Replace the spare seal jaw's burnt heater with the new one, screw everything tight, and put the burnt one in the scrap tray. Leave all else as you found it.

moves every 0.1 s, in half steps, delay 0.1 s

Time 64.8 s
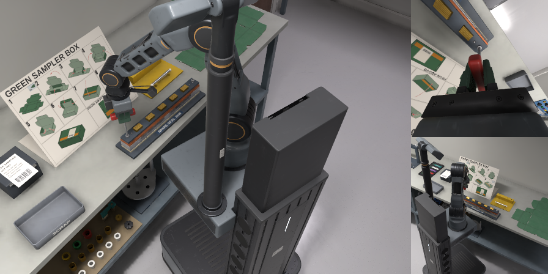C550 R444750481499600500544500410017e512651467

R502502499500392500500
R502502499500392500500
R503502501499392498500
R501502502499392498500
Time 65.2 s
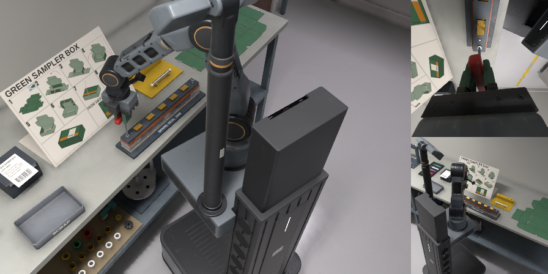C550 R444750481499600500592501460017e512651467

R503502501499392498500
R503502501500400500500
R503502501500436500500
hold
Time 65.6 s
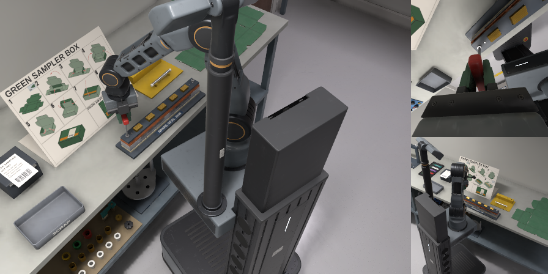C550 R444750481500600500589500545017e512651467

hold
hold
R500496500499504498500
R500492500499508498500
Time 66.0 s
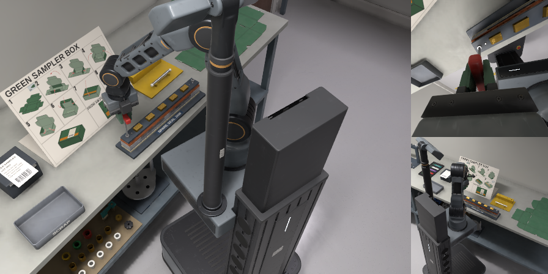C550 R444750481499600500584501554017e512651467

R500488500502512499500
R502488499502514499500
R500494500500520500500
R500498500500530500500
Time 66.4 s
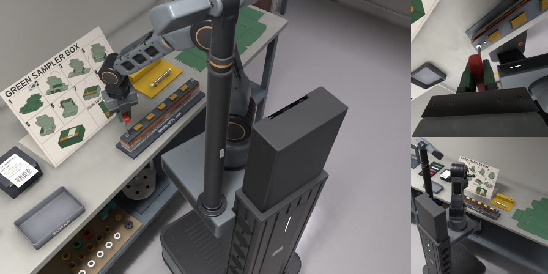C550 R444748481500600500589500546017e513650467

R500500500500562500500
R500500500500594500500
R498500501500610500500
R498500501502614499500
